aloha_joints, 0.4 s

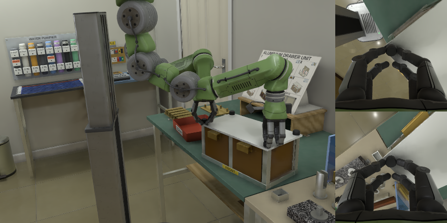R joints 23 4 48 57 126 140 21, 511 -383 178, 0 0 -100, 15 99 0, 21, tips 18 -18 146, 18 19 147, -18 9 144, -18 -8 144. L joints -53 -20 68 60 127 139 -9, 320 -120 177, 0 0 -100, 99 -15 0, 22, tips 19 19 147, 18 -19 146, -18 -11 145, -18 10 145. Torso joints 842. Base. Camera 131 -1343 621, 3 95 -30, 100 -5 -6
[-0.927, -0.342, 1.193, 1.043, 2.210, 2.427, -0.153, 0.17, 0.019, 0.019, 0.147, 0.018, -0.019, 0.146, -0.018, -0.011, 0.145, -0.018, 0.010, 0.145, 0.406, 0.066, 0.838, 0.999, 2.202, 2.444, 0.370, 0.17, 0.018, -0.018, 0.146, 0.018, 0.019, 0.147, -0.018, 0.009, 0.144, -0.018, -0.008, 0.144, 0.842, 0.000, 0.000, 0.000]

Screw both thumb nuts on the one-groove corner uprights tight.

[-0.937, -0.490, 1.373, 0.959, 2.277, 2.333, -1.063, 0.05, 0.019, 0.013, 0.145, 0.018, -0.012, 0.145, -0.018, -0.012, 0.145, -0.018, 0.011, 0.145, 0.442, 0.115, 0.680, 1.161, 2.123, 2.549, 1.246, 0.05, 0.018, -0.015, 0.145, 0.018, 0.012, 0.144, -0.018, 0.012, 0.144, -0.018, -0.012, 0.144, 0.842, 0.000, 0.000, 0.000]
